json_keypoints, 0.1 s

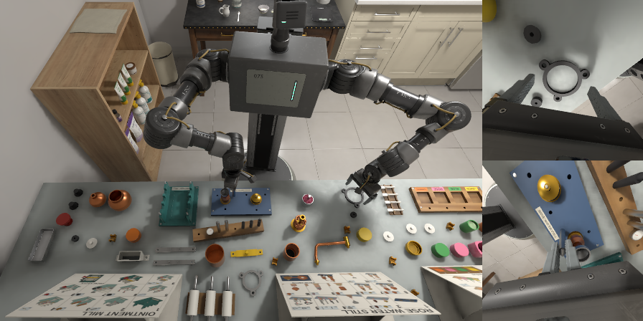R 416 -124 115, 0 0 -100, 99 -13 0, 13. L 344 433 44, 0 0 -100, -80 -60 0, 104. Base. Camera 911 -43 1090, -54 -6 -84, -12 99 1
{"right": {"points": [415.4, -124.0, 234.6, 399.4, -122.3, 114.6, 431.9, -126.6, 114.7]}, "left": {"points": [344.1, 432.8, 164.4, 294.8, 395.9, 44.4, 393.4, 470.3, 44.5]}, "base": [0.0, 0.0, 0.000]}

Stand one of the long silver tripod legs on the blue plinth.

{"right": {"points": [415.9, -125.0, 234.5, 393.7, -121.5, 114.5, 438.0, -127.4, 114.5]}, "left": {"points": [344.2, 432.8, 164.5, 294.9, 395.8, 44.4, 393.4, 470.3, 44.6]}}
